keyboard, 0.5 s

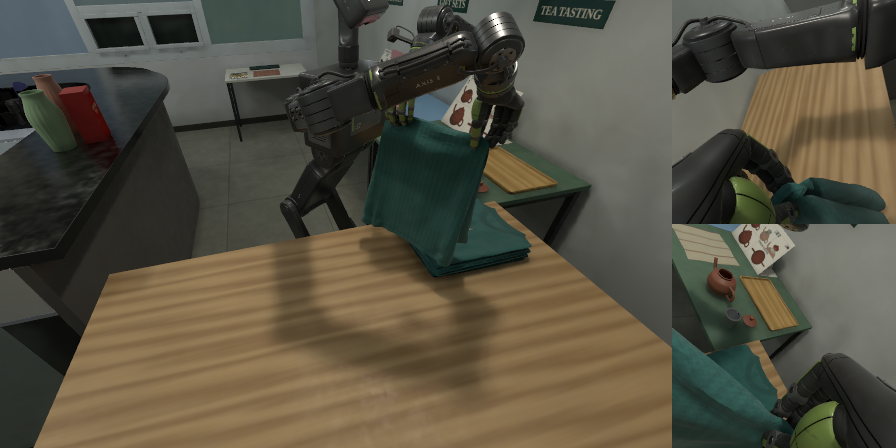R 305 274 621, 0 100 0, 68 -1 73, 4, tips 18 29 124, 21 49 125, 3 46 125, -12 47 121, -28 49 110. L 146 274 763, 1 100 0, 68 -1 73, 4, tips 13 -36 124, 21 -56 124, 6 -54 126, -13 -51 122, -27 -51 109. Base. Camera 1488, -2 63 78, 100 3 0

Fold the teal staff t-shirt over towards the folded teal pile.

R> x4 L> x4
